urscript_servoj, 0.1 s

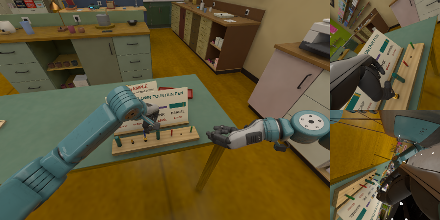R joints 31 82 -42 127 137 -30 -143, 415 -200 155, 76 45 -47, -51 86 1, 11, tips 15 28 124, 16 66 125, 7 43 74. L joints 55 13 -51 105 28 -91 34, 502 6 104, 0 0 -100, -90 43 0, 13, tips 18 -27 107, 17 -67 108, 6 -43 74. Torso joints 319. Base. Head -6 43. Camera 146 -9 520, 73 -7 -68, -10 -99 0
servoj([0.5405, 1.4394, -0.7299, 2.2105, 2.3927, -0.5306, -2.4932]) # right
rq_move(226) # right
set_thumb([0.015, 0.028, 0.124]) # right
set_index([0.016, 0.066, 0.125]) # right
set_middle([0.007, 0.043, 0.074]) # right
servoj([0.9538, 0.2197, -0.8890, 1.8373, 0.4864, -1.5944, 0.6021]) # left
rq_move(220) # left
set_thumb([0.018, -0.027, 0.107]) # left
set_index([0.017, -0.067, 0.108]) # left
set_middle([0.006, -0.043, 0.074]) # left
set_torso([0.319])
set_base([0.000, 0.000, 0.0000])
set_head([-0.1008, 0.7515])

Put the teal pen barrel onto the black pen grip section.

servoj([0.4811, 1.4816, -0.6844, 2.1729, 2.5487, -0.5774, -2.6858]) # right
rq_move(225) # right
servoj([0.9909, 0.1983, -0.9652, 1.8256, 0.4167, -1.6499, 0.7994]) # left
set_middle([0.006, -0.044, 0.074]) # left
set_torso([0.320])
set_base([0.000, 0.000, 0.0001])
